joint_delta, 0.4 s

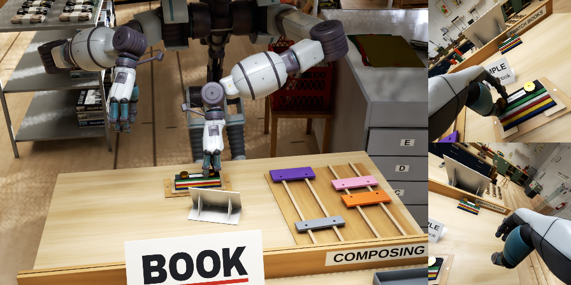R joints 95 68 -56 116 -123 94 -116, 691 -403 275, 1 0 -100, 90 -44 1, 42, tips 21 27 154, 34 89 155, 9 89 155. L joints 119 15 -109 103 54 -71 97, 703 -145 74, 0 0 -100, -100 5 0, 0, tips 4 -44 153, 41 -73 155, 9 -55 87. Torso joints 486. Base. Camera 2137 -360 1022, -85 14 -50, 17 99 -2

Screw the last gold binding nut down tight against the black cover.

R500500500500500500500501t500500500i500500500m500500500 L499500500500501501499515t518509500i482491500m500500500 B500500500
